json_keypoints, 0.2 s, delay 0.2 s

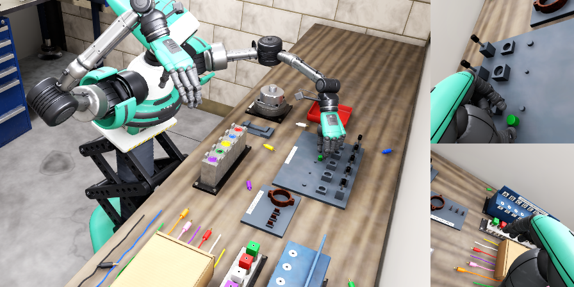R 430 -253 1239, 0 0 -100, 100 0 0, 96, tips 15 -12 123, 21 106 124, 4 106 125, -13 107 122, -28 104 102. L 659 213 923, 0 0 -100, -73 68 0, 15, tips 15 -25 124, 15 -68 126, 6 -43 74, -10 -40 66, -21 -39 60. Base. Camera 1051 -952 1744, -48 67 -57, 78 62 7
{"right": {"points": [429.7, -252.9, 1358.7, 371.6, -252.9, 1238.7, 487.6, -252.9, 1238.7], "thumb": [15.0, -12.0, 123.1], "index": [21.1, 105.6, 124.2], "middle": [4.0, 106.3, 125.3], "ring": [-12.5, 106.7, 121.6], "little": [-28.1, 104.4, 102.2]}, "left": {"points": [659.6, 213.3, 1043.4, 646.3, 225.3, 923.4, 672.3, 201.2, 923.3], "thumb": [14.7, -25.3, 124.4], "index": [14.8, -68.5, 125.9], "middle": [6.5, -43.1, 74.1], "ring": [-9.8, -39.9, 66.0], "little": [-21.4, -39.3, 59.6]}, "base": [0.0, 0.0, 0.000]}

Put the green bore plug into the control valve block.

{"right": {"points": [429.9, -252.8, 1358.7, 371.8, -252.8, 1238.7, 487.8, -252.8, 1238.7], "thumb": [14.9, -12.0, 123.1]}, "left": {"points": [659.4, 213.0, 1030.3, 649.3, 222.1, 910.4, 669.0, 203.9, 910.3], "thumb": [14.7, -30.3, 124.4], "index": [14.8, -61.5, 124.9], "middle": [6.4, -43.2, 74.3], "ring": [-9.8, -39.9, 66.1], "little": [-21.0, -39.2, 58.9]}, "base": [0.0, 0.2, 0.000]}
